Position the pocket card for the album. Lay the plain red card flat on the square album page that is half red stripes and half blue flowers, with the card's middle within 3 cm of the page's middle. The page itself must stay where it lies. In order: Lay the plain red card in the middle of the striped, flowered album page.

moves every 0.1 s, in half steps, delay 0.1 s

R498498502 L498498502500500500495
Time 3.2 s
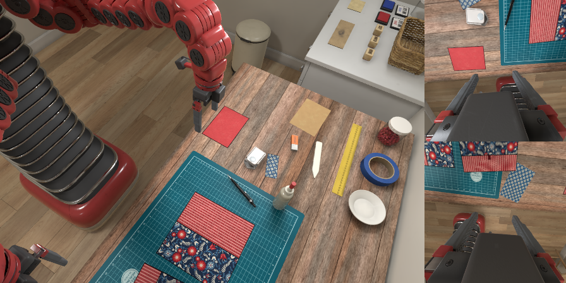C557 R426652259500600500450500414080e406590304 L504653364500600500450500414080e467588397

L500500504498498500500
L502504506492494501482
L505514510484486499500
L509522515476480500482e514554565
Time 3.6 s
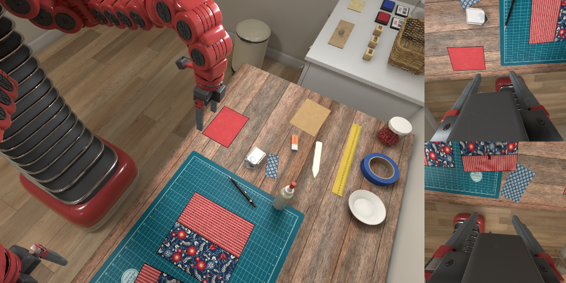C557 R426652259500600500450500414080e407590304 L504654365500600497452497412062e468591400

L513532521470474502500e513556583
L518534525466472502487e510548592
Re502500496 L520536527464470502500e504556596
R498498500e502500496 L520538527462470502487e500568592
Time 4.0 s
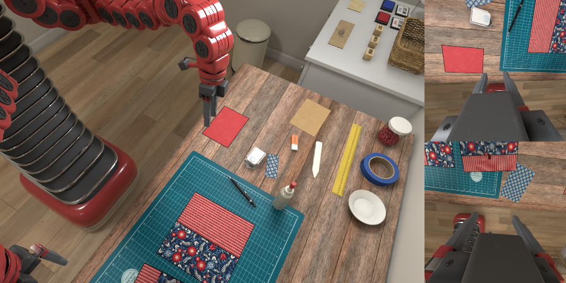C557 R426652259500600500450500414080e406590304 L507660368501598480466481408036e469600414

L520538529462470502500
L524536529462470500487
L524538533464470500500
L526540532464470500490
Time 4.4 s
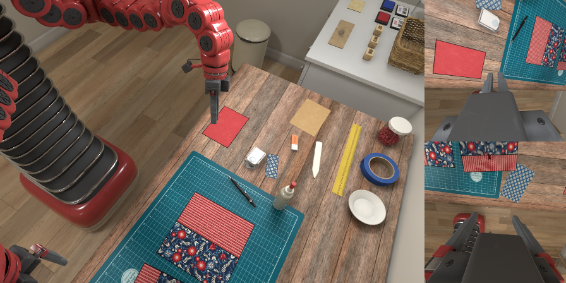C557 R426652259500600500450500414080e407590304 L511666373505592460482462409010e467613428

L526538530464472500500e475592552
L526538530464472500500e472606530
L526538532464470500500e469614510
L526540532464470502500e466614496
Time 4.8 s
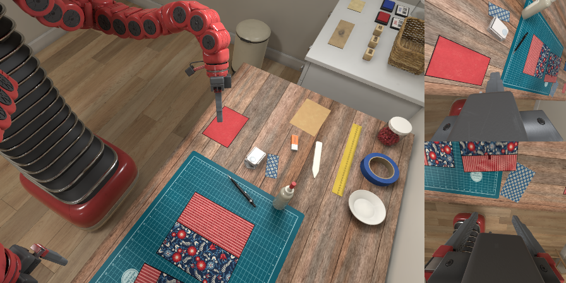C557 R426652259500600500450500414080e407590304 L516673378513582444496444417000e463629434

L524542533464470502500e467610488
L524544531464470502500e471606488
L522546529466470502500e471600490
L520546529466470502500
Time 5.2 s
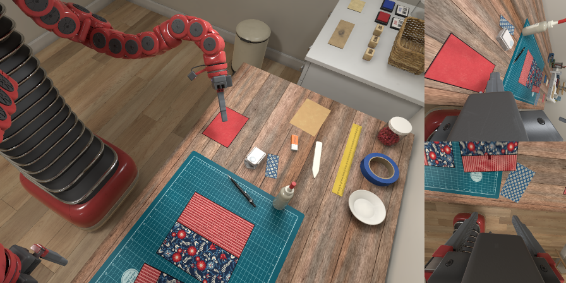C557 R426652259500600500450500414080e407590304 L520680383522569431510428432000e458647433

L520542527468470500500
L515538521470474502500
L515528517476478500500
L509518511482484499500
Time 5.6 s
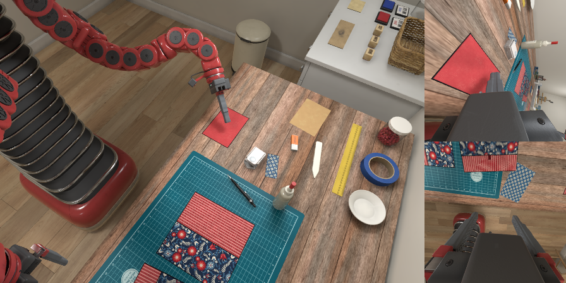C557 R426652259500600500450500414080e407590304 L523686387532558425520418446000e454656433

L504510506
hold
L500500500498498500500
hold
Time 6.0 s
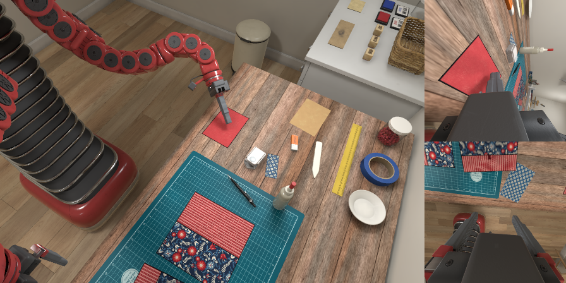C557 R426652259500600500450500414080e407590304 L524689388536553423522415452000e451661434

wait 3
L498496500
L496494500
hold
hold
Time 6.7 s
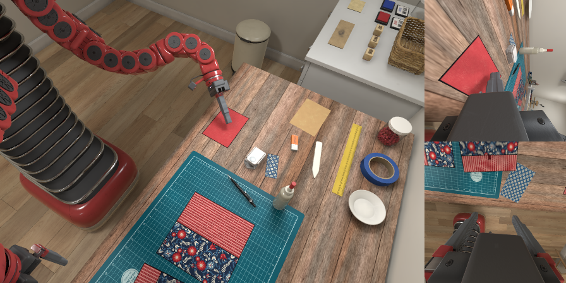C557 R426652259500600500450500414080e407590304 L524688388536553423523415452000e451661433

hold
L498498500500498500500
L500504498500488500500
Re502500498 L502512496500476500500e473530448
L502518494500470500500e464536436
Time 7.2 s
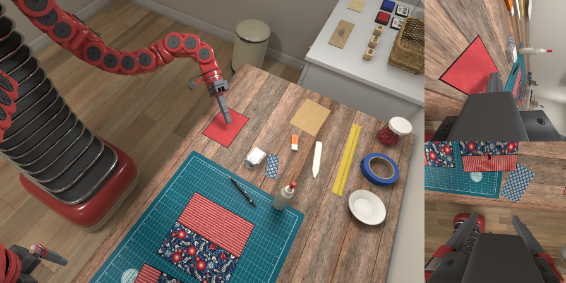C557 R426652259500600500450500414080e407590304 L524689388539553424524415453000e449662430

L502520496502472500500
L498518498502480500500
L498514500
L492506505
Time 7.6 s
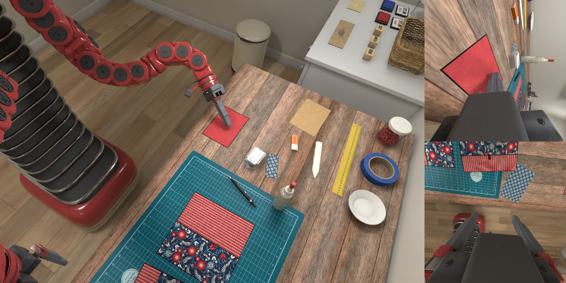C557 R426652259500600500450500414080e407590304 L525692387548553430530415456000e445666423

L485502511
L469500518
L456500525
L444500530
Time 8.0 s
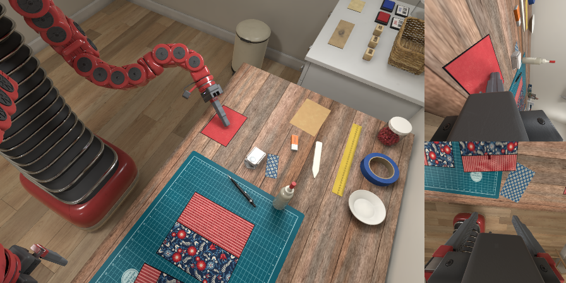C557 R426652259500600500450500414080e407590304 L523693388550553432531415457000e442667421

L436500536
L436500536
L440500532
L452500527
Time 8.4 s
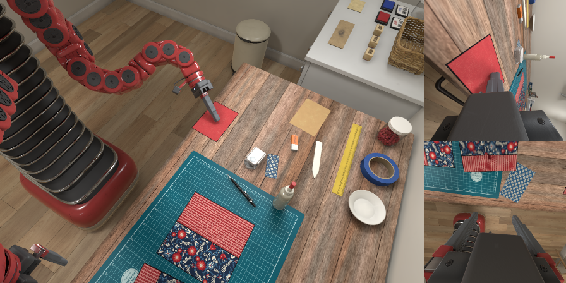C557 R426652259500600500450500414080e407590304 L513693394550553432531415457000e436670420

L465498518498502500500
L477488514490502493500
L481476513479502485500
L468472530471500478500e468530526
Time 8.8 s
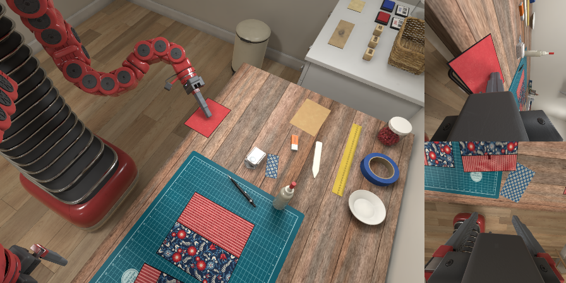C557 R426652259500600500450500414080e407590304 L507692398551550430529413459000e431671421

L449474553466500476500e449564555
L430484571466500476500e433592580
L419498577469502478540e422600589
L430510563471502480500e427590577
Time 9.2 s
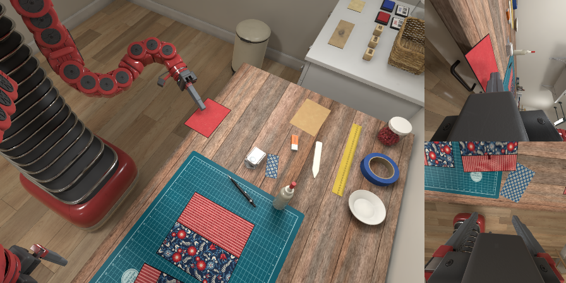C557 R426652259500600500450500414080e407590304 L500689404556532424519405474000e425679427

L451522543475502484500e441570556
L474520526483502489500e464546534
L487512513
hold
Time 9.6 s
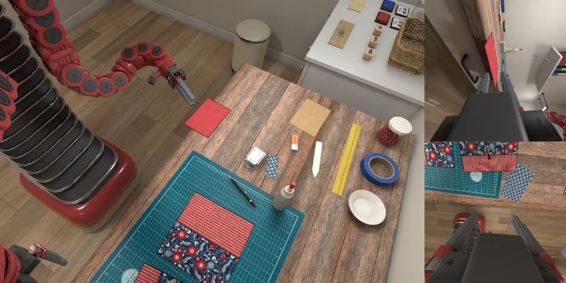C557 R426652259500600500450500414080e407590304 L491692413558515420508401488040e414692438

hold
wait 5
L498500500
hold
hold
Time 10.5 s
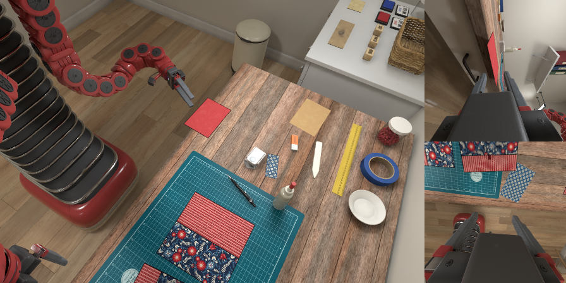C557 R426652259500600500450500414080e407590304 L491692413558514420508401488040e414693438

hold
L507498490e498504500
L519498477e498508502
L528496462e500510500
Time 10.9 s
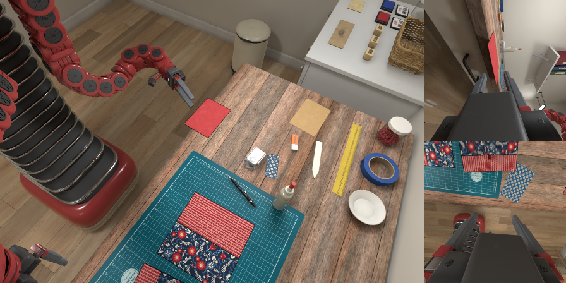C557 R426652259500600500450500414080e407590304 L492693412558514420508401488040e414693438

L533496456e504508500
L531496456e506506494
L524498464
L515498477498498500500
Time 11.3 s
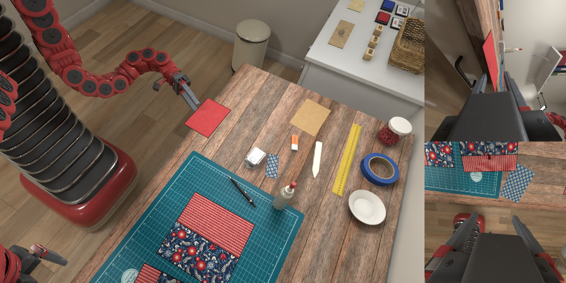C557 R426652259500600500450500414080e407590304 L497692406558514420508401488040e415694439

hold
hold
L498498500500500500460
L500498500
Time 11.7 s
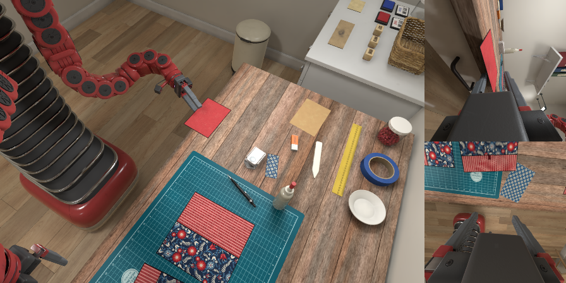C557 R426652259500600500450500414080e407590304 L498692403558514420508401489040e415694437

hold
hold
hold
hold
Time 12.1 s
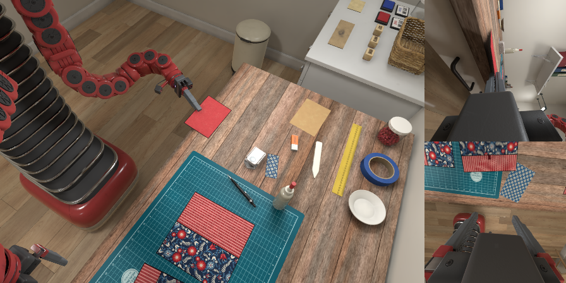C557 R426652259500600500450500414080e407590304 L498692403558514420508401489002e415694437

hold
L498498500
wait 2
L500486500
L500474498
L503458492502498502500
L507446486506498504500
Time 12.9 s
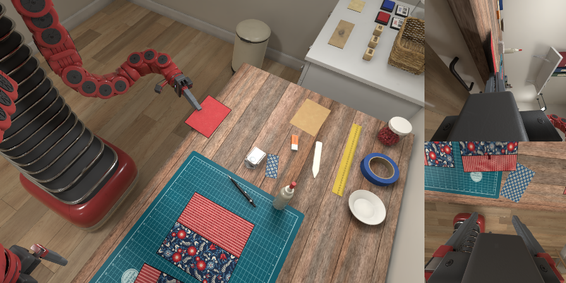C557 R426652259500600500450500414080e407590304 L498691403558514420508401489002e416694437

L511446481508500505500
L511454481508500505500
L507470486
hold
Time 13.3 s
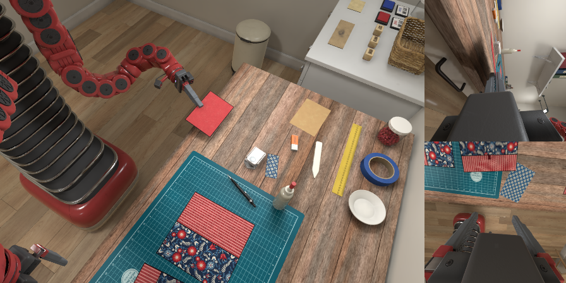C557 R426652259500600500450500414080e407590304 L500683400558519421511402485002e419689436

L502490498
hold
hold
hold
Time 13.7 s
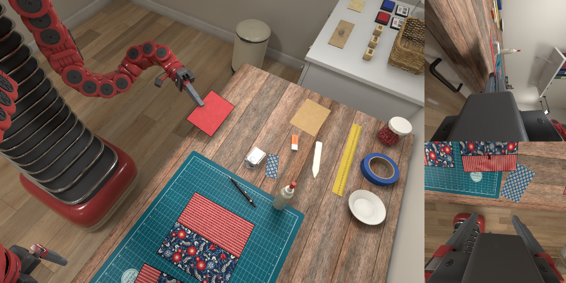C557 R426652259500600500450500414080e407590304 L501681399558520421512402484002e420688435

L497492486502500502500
L498486468
L498478436502498506500
L500472406503498510500
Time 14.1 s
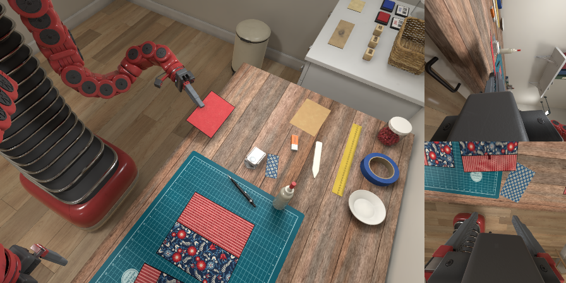C557 R426652259500600500450500414080e407590304 L501680395558522421513402483002e421687432

L498468382505496510500
L500468370505496510500
L499470366505496510500
L499474362503496510500
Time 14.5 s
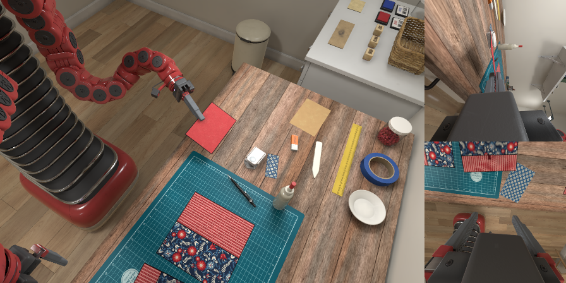C557 R426652259500600500450500414080e407590304 L501675375558528423520404480002e421683420

L497478362503498510500
L497480362503496510500
L499484362503496510500
L497490360505496512500
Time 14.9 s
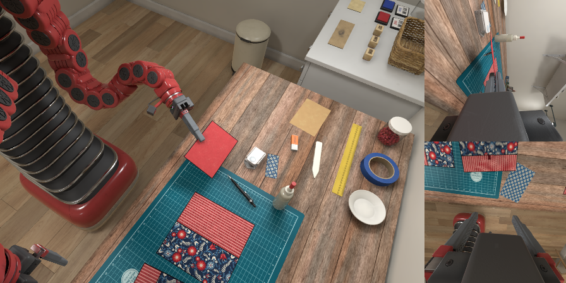C557 R426652259500600500450500414080e407590304 L501672355557532424525406479002e422680410

L499492360505496512500e515470415
L499492362505496512500
L499498362505496512500
L499500362505496514500
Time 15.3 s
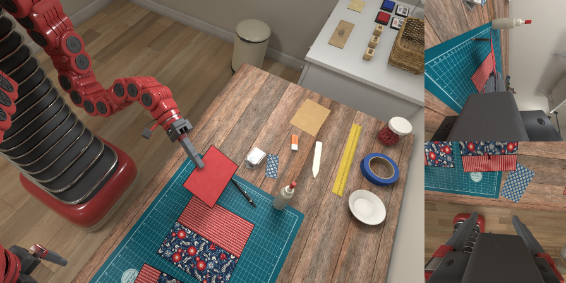C557 R426652259500600500450500414080e407590304 L501671329556539427533408477002e424673392

L497508364505496514500
L497514366507496516500
L498524376507496516500
L499530390507496518500
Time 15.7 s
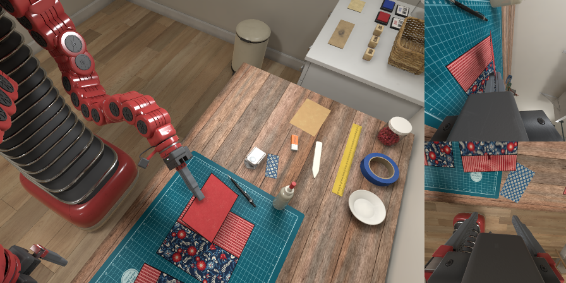C557 R426652259500600500450500414080e407590304 L501674306554546429541413475002e427666377

L501538418
L501546446
L500542472
L501534490
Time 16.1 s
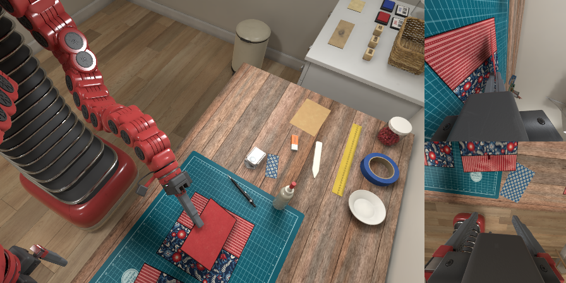C557 R426652259500600500450500414080e407591304 L501679294553550431546415474002e429662372

L500522500
hold
hold
hold
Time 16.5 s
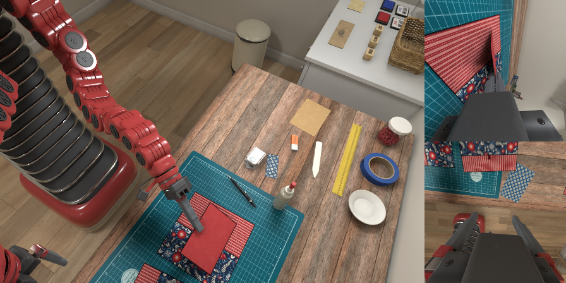C557 R426652259500600500450500414080e407590304 L501683294552550431546415474002e429664372

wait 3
L500496502
hold
hold
L500496502500500500514
hold
hold
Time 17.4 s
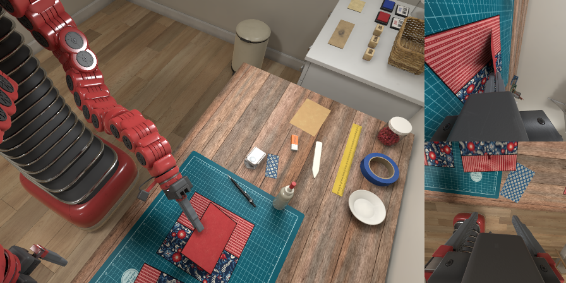C557 R426652259500600500450500414080e407590304 L502683294552550431546415474008e430664372

hold
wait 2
L494500504
L489504509
L477510516
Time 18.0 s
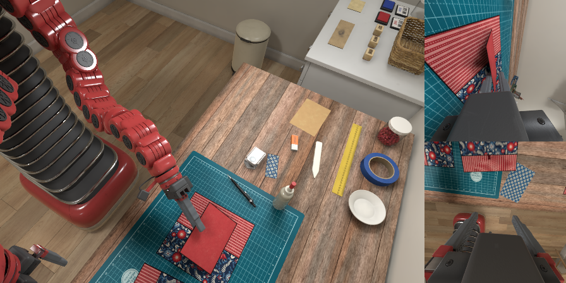C557 R426652259500600500450500414080e407590304 L501683294552550431546415473016e429664372

L465516520
L454518525
L442518530
L436504534
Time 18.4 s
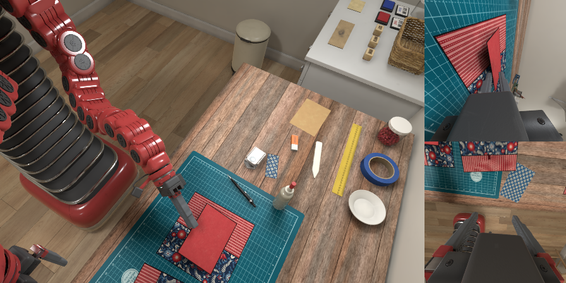C557 R426652259500600500450500414080e407590304 L494686298552550431546415474016e421669374

L430488539
L432464538500498500500
L438436534
L446418530502498500540
